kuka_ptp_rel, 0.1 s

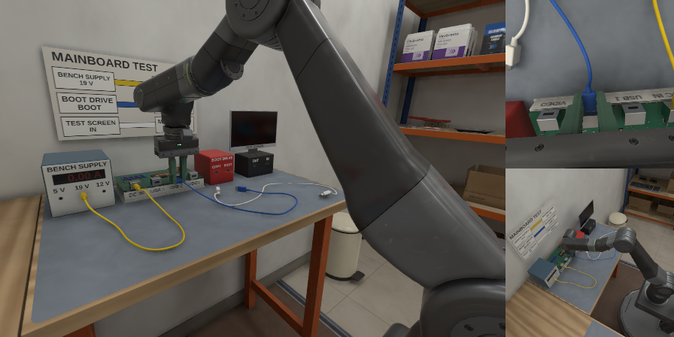R joints -13 48 54 -2 74 13, 707 72 51, 8 -1 -100, 0 100 -1, 16. Torso joints 293. Base. Camera 68 310 263, 75 -61 -26, -62 -78 3

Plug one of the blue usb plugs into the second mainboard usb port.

PTP_REL {A1 0.03, A2 0.04, A3 -0.10, A4 0.01, A5 0.06, A6 -0.04}
GRIP(7.7)
